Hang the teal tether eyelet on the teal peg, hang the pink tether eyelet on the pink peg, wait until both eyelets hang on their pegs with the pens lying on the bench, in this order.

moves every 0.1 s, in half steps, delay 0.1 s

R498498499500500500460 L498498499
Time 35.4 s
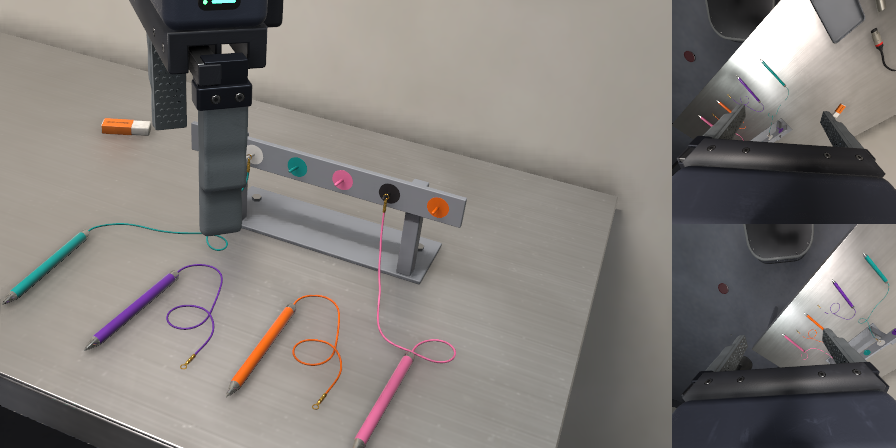C534 R485560351500600500462500593110e452498279 L439556422500600500462500593110e368493388

R497504503503506500460
R496510515506514499460
R491520529510522500460
R488528542516532500460
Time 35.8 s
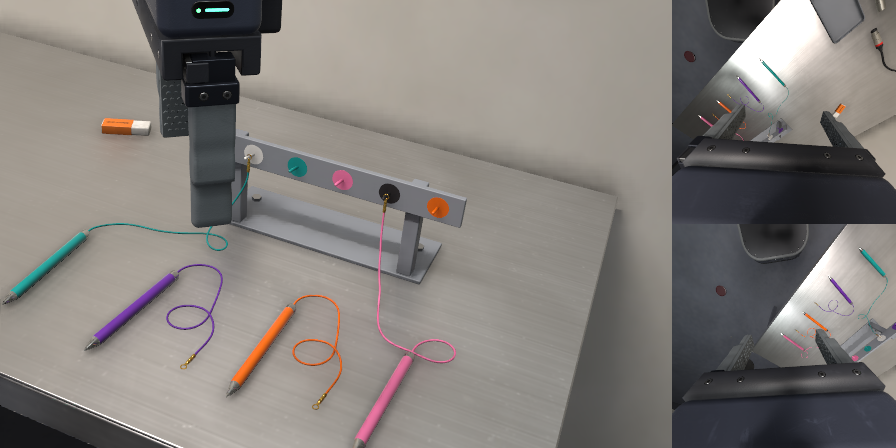C534 R485561353500600502468498595083e452498280 L439556422500600500462500593110e368493388

R488534549520538501460
R488534555524540502460 L498498496
R488536558527542505473
R488536558530542507500
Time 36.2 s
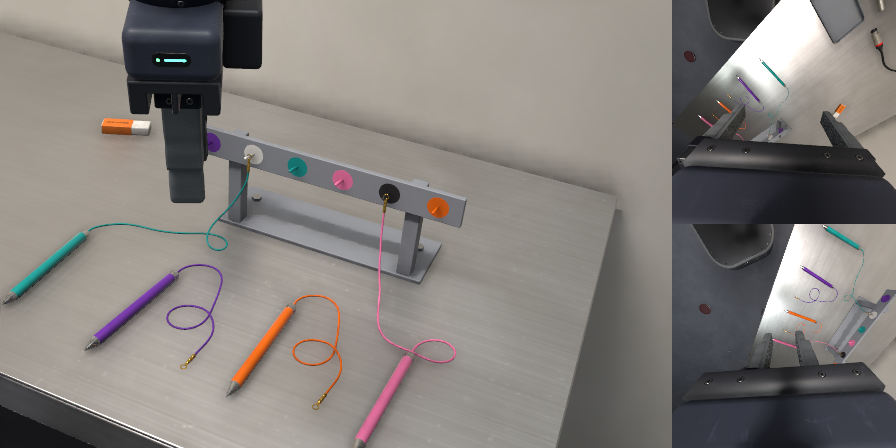C534 R483568364501599517495483598025e452498282 L438556422500600500462500593110e368493388

R491536558534540510500
R491534558536538509500
R491534558538538513500
R490532559540540515500
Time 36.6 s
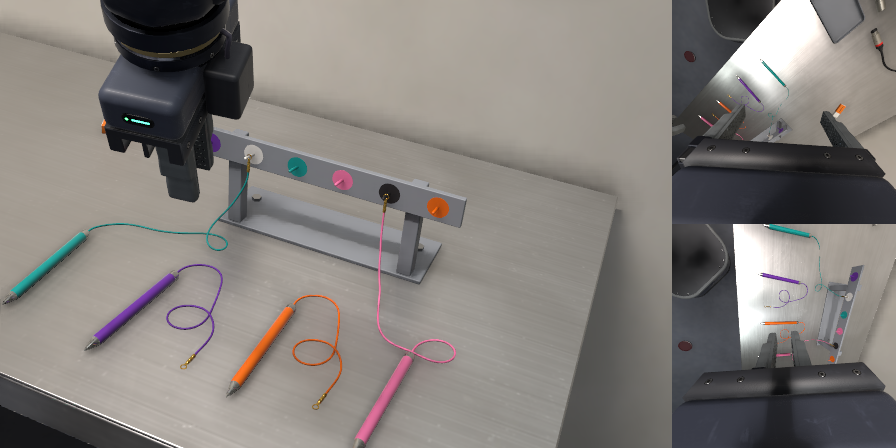C534 R481576376503592538524462589020e452499284 L439556422500600500462500593110e368493388

R494532557542540519500
R493530556543538520500
R495530556543536523500
R494532557544536526500
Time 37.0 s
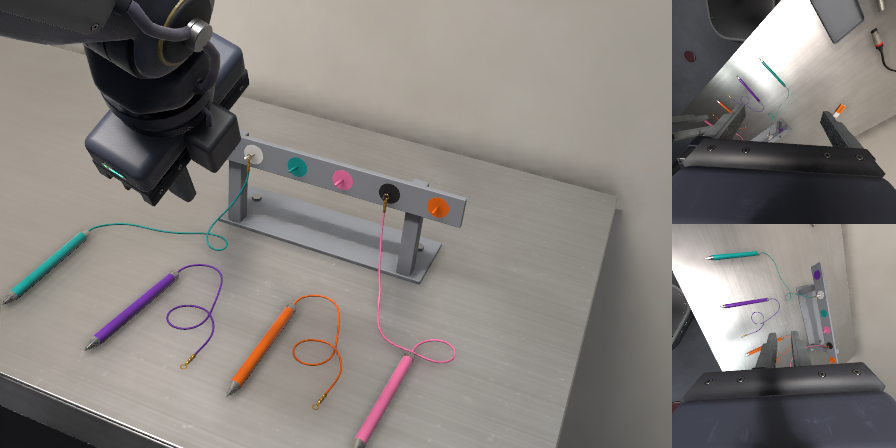C534 R479583389505578562552445565020e454500286 L438556422500600500462500593110e368493388

R498530556544538529500
R497530554545540530500
R498530553546540533500
R501528552546540535500e587588520
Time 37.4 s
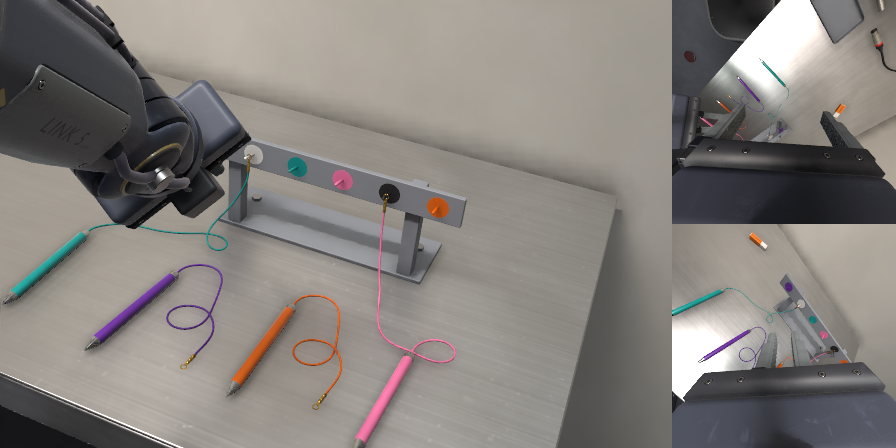C534 R479590401511558581577444530020e464508290 L438556422500600500462500593110e368493388

R504528552546542541500e588604526
R503528549547542544500e578616534
R503528547545542545500e565622538
R504526542543540546500e546620541
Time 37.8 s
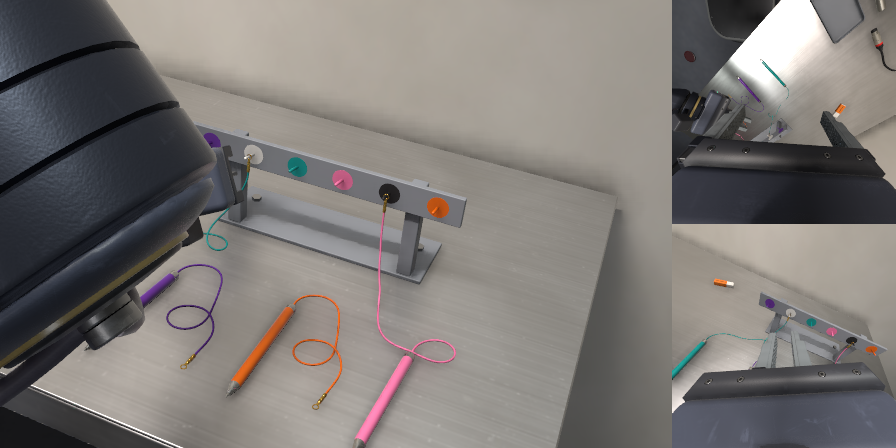C534 R480596412523535591594466489020e480527296 L439556422500600500462500593110e368493388

R503524537537536541500e532608540
R505518525529528531500e517580532
R501510514517518520500e508552522
R499504504e502524510
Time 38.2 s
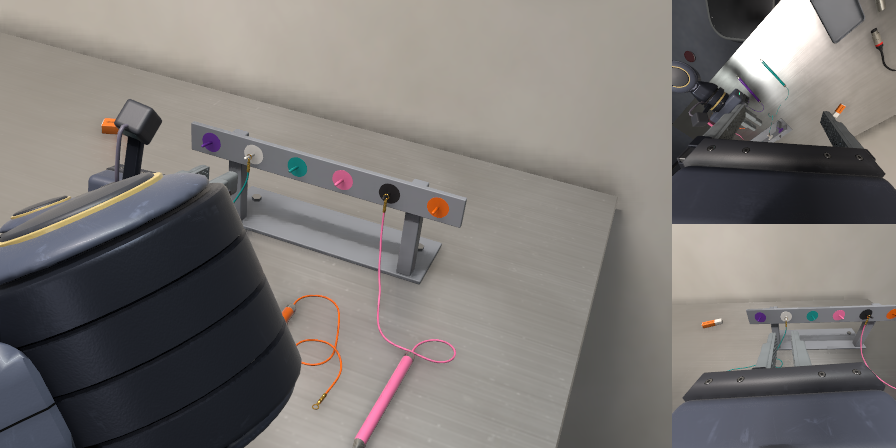C534 R481601419537522590593498463020e487548303 L439556422500600500462500593110e368493388

hold
hold
L500498497
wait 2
R498496496
hold
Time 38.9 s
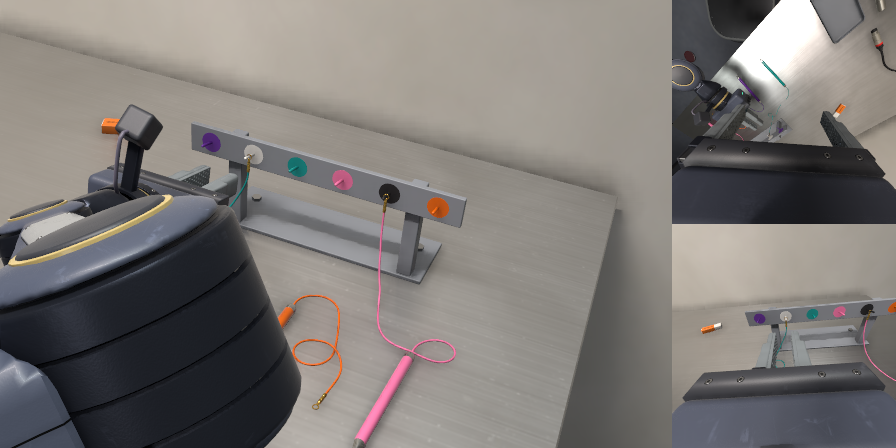C534 R481601419538521590592500461020e488551305 L439556422500600500462500593110e368494388

hold
R500498500
R505502509
R512508520
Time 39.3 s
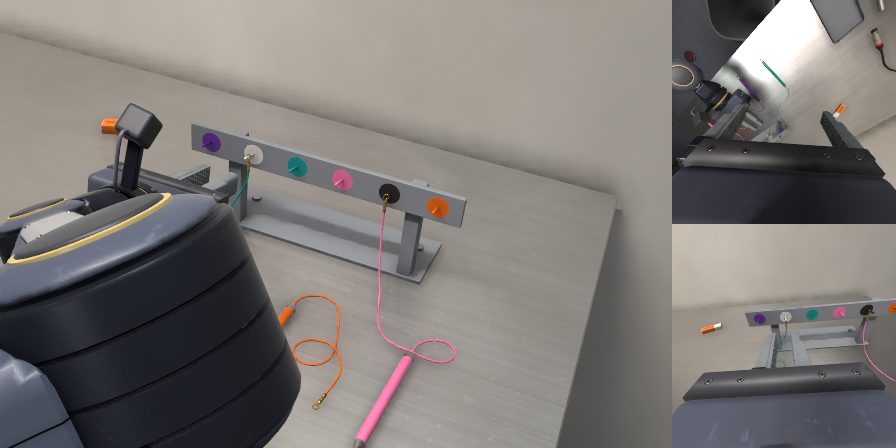C534 R481601420538521590592500461020e488551305 L439556422500600500462500593110e368494388

R517512530
R519514534
R517510532
R515508528
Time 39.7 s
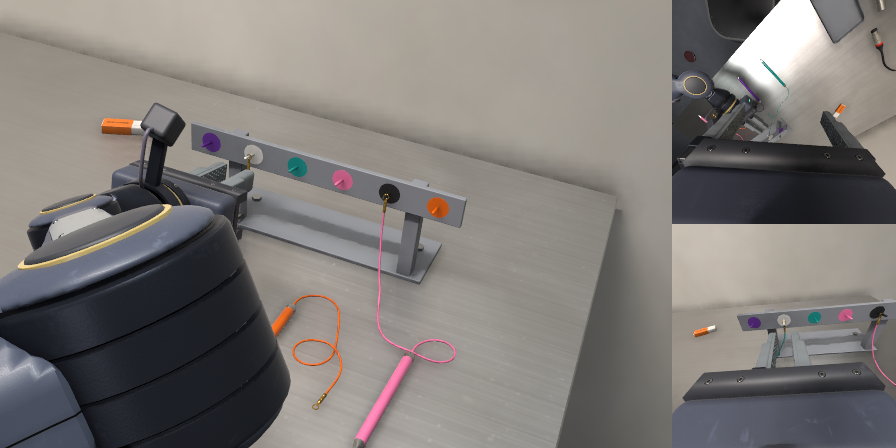C534 R484604426538521590592500461020e487554308 L439556422500600500462500593110e368494388

R511504525
R509504520
R505502512
hold
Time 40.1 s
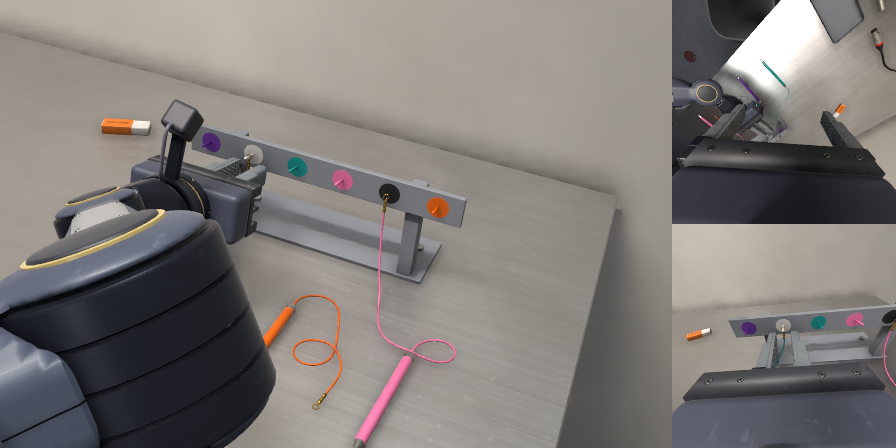C534 R487605432538521590592500461020e485557312 L439556422500600500462500593110e368494388

hold
R498496496502500501480
hold
hold
hold
